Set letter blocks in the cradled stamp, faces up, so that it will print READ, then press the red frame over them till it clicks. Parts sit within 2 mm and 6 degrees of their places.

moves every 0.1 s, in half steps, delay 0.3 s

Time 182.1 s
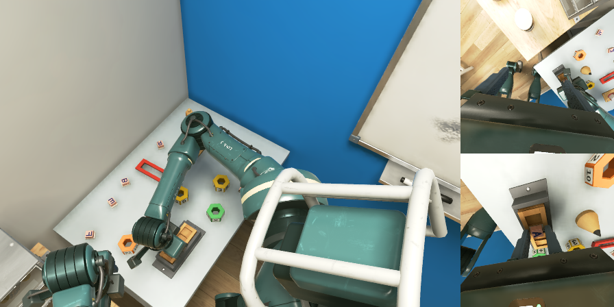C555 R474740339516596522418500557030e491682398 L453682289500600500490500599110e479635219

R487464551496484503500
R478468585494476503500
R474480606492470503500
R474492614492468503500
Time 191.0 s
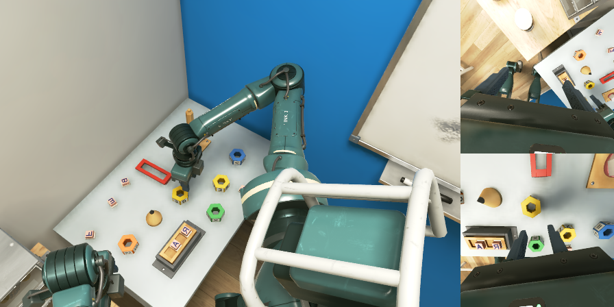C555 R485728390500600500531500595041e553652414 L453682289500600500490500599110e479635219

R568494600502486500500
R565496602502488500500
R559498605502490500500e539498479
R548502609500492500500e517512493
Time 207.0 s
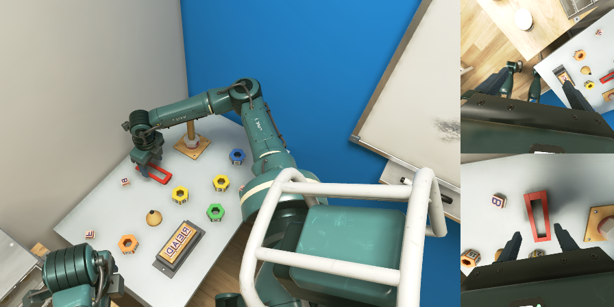C555 R449742407500600499550501587066e522668414 L453682289500600500490500599110e479635219

hold
R500518498
R500538500
R500546500
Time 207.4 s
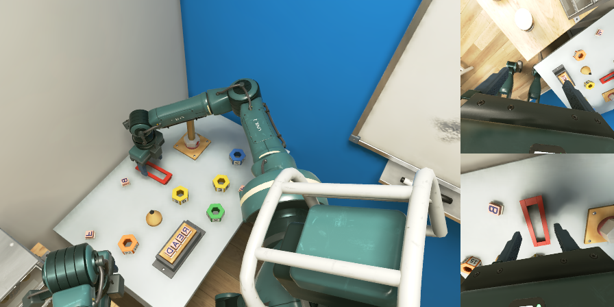C555 R449742408500600500551500586066e522668414 L453682289500600500490500599110e479635219

R500536502500500500462
R500522500
R500512500
hold
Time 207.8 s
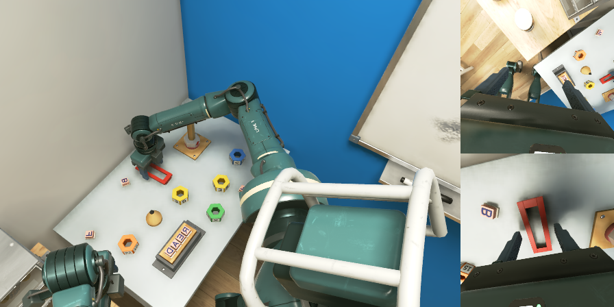C555 R449750408500600500551500586063e520670414 L453682289500600500490500599110e479635219

hold
hold
hold
R500484500
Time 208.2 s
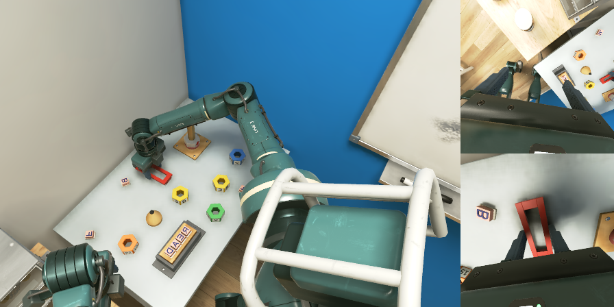C555 R449751408500600500551500586045e520670414 L453682289500600500490500599110e479635219

R503464493500498500500
R511436472500482500500
R521422446500464500500
R530430419500446500500
R538450404498436498500
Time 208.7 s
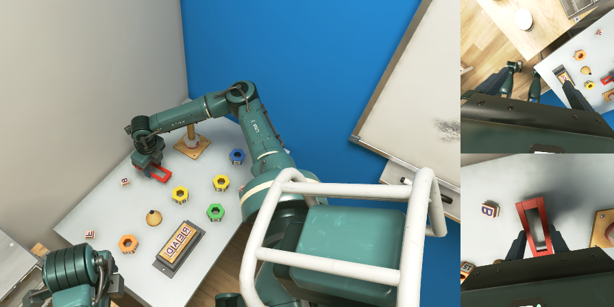C555 R449747407500600500549500587045e521669414 L453682289500600500490500599110e479635219

R542466395498430498500
R544476391498428498500
R545486388500426500500
R543492389500426500500
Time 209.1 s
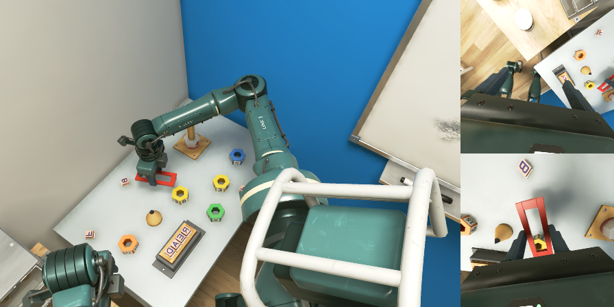C555 R457733387499600500506500600045e526664415 L453682289500600500490501599110e479635219

R544498391498428498500
R544502391498428498500e454522490
R542508395498430500500e444524481
R538512404500436500500e440530480
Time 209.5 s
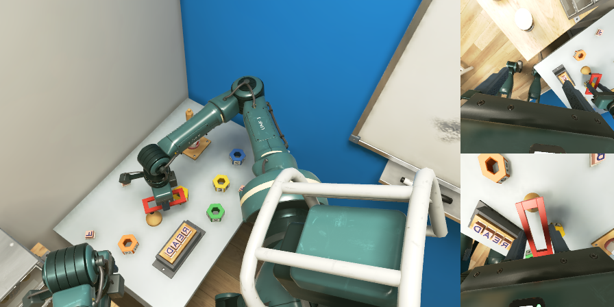C555 R465731367499600501460499592045e524666415 L453682289500600500490500599110e479635219

R530516428500452498500e450528482
R518516454500470498500
R509510480498486500500
hold
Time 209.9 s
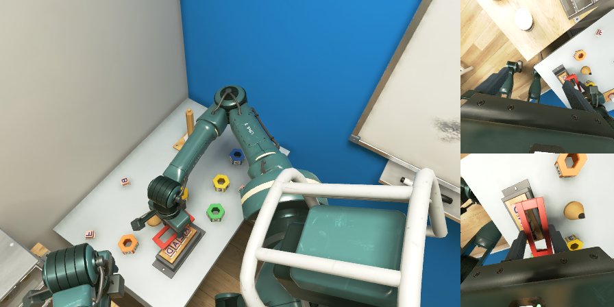C555 R473733346500600500422500563045e513671412 L453682289500600500490501599110e479635219

R500502500
hold
hold
R500506500500502500500
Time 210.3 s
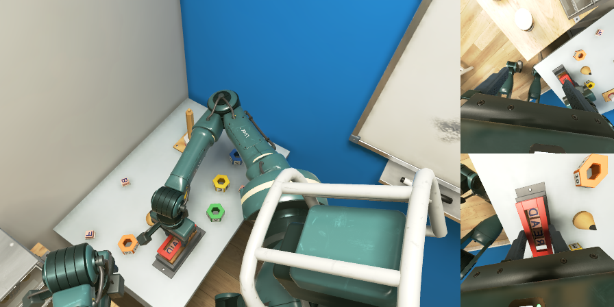C555 R475734342500600499416500555045e509674410 L453682289500600500490500599110e479635219

R500514500
R500520500500502500500
R500520500
R500518500
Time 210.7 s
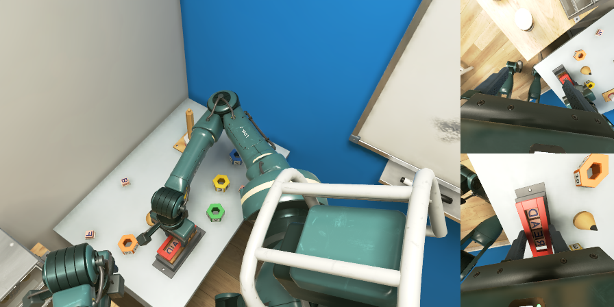C555 R475735342500600499417500556045e508674410 L453682289500600500490500599110e479635219

R500518500
hold
R500504500
hold
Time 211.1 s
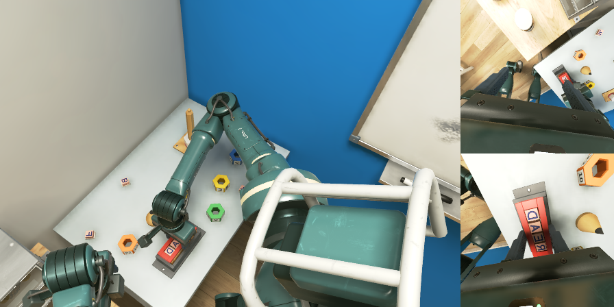C555 R475739342500600500417500556045e508675409 L453682289500600500490500599110e479635219

hold
R500508500
R500512500
R500518500
R500524500
R500528500
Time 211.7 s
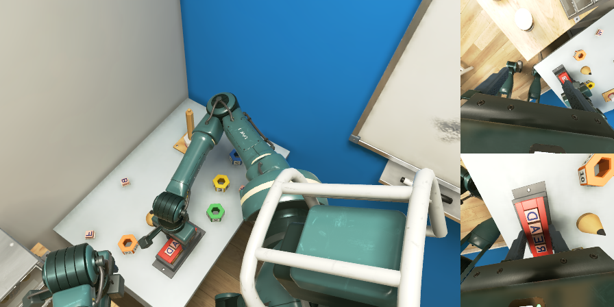C555 R475740342500600500417500556045e508676409 L453682289500600500490500599110e479635219

R500530500
R500532500
hold
hold
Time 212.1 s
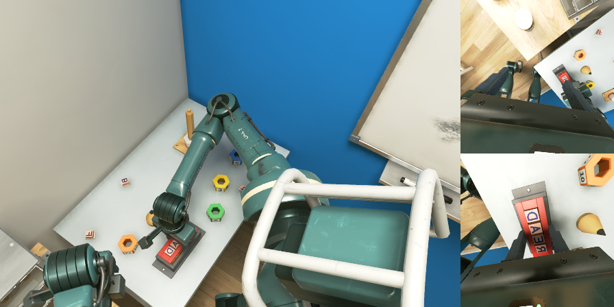C555 R475740342499600500417499556045e508676409 L454682289500600500490500599110e479635219

R498516500
R498504500500500498510
R498500500500500498508
hold
R502496500
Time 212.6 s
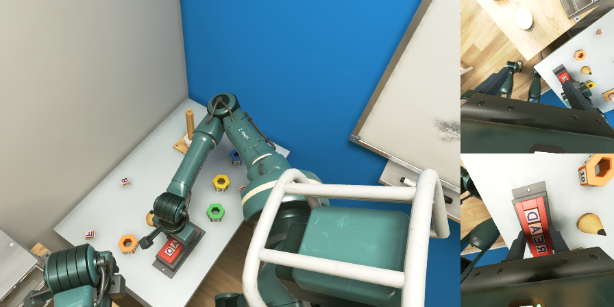C555 R475741342499600500417500556045e508676409 L454682289500600500490500599110e479635219

R500496500500500500509
R500488500
R500472500
R500446500
